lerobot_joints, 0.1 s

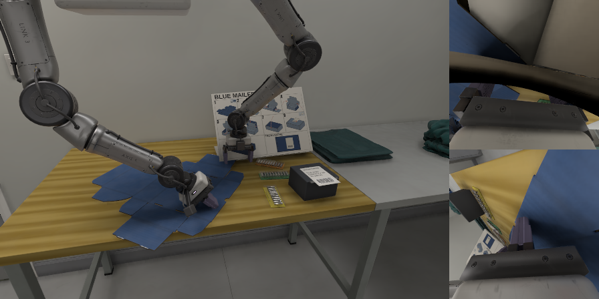R joints 16 -2 -104 57 18 -13 -88, 121 185 15, -4 69 -72, 3 -72 -69, 0. L joints -15 50 -99 88 -33 -45 -58, -148 322 28, 2 -1 -100, -2 100 -1, 93. Torso joints 648. Base. Camera 771 117 480, -91 15 -40, 16 99 -1
{"right_j1.pos": 15.9, "right_j2.pos": -2.4, "right_j3.pos": -104.2, "right_j4.pos": 56.6, "right_j5.pos": 18.2, "right_j6.pos": -12.7, "right_j7.pos": -87.7, "right_grip.pos": 0, "left_j1.pos": -14.7, "left_j2.pos": 49.5, "left_j3.pos": -99.4, "left_j4.pos": 88.0, "left_j5.pos": -33.3, "left_j6.pos": -45.2, "left_j7.pos": -57.6, "left_grip.pos": 99, "t1.pos": 648.2, "forward.pos": 0.0, "left.pos": 0.0, "turn_left.pos": 0.0}

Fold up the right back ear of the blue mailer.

{"right_j1.pos": 15.1, "right_j2.pos": -2.5, "right_j3.pos": -103.3, "right_j4.pos": 54.8, "right_j5.pos": 16.9, "right_j6.pos": -13.3, "right_j7.pos": -87.8, "right_grip.pos": 2, "left_j1.pos": -15.0, "left_j2.pos": 48.5, "left_j3.pos": -101.2, "left_j4.pos": 87.4, "left_j5.pos": -33.1, "left_j6.pos": -46.3, "left_j7.pos": -61.2, "left_grip.pos": 100, "t1.pos": 647.3, "forward.pos": 0.0, "left.pos": 0.1, "turn_left.pos": 0.0}
